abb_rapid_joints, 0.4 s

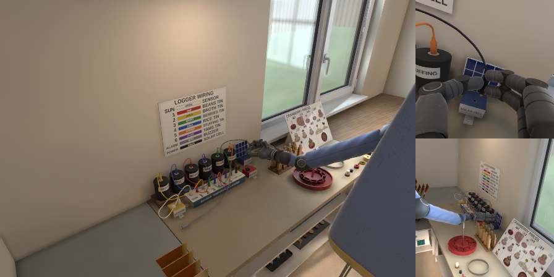R joints 42 43 -82 81 34 -20 139, 999 -296 130, 98 13 -15, 17 -96 24, 1, tips 0 -13 159, 15 10 159, -15 10 160. Torso joints 907. Base. Camera -91 650 937, 76 -45 -46, -52 -85 -3
MoveAbsJ [42.4,43.4,-81.5,80.8,34.0,-20.4,139.3], vmax, fine, tool0;
g_MoveTo 1.1;
Set_thumb [0.0,-13.5,158.7];
Set_index [15.2,9.8,159.1];
Set_middle [-15.2,10.5,160.5];
Set_torso [907.4];
Set_base [0.0,0.0,0.0];

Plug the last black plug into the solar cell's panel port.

MoveAbsJ [39.9,38.3,-79.9,72.1,38.5,-14.6,144.6], vmax, fine, tool0;
g_MoveTo 0.0;
Set_thumb [0.0,4.4,146.5];
Set_index [15.2,-3.1,151.4];
Set_middle [-15.2,-5.5,151.5];
Set_torso [908.4];
